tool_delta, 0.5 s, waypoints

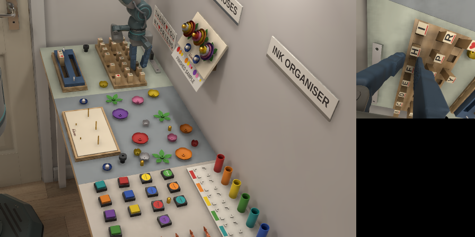R -45 994 1573, 1 100 0, -93 0 -36, 26. Base. Camera 1886, 8 62 78, 99 -13 0

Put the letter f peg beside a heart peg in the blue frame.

R500500500500500500474 B500500500
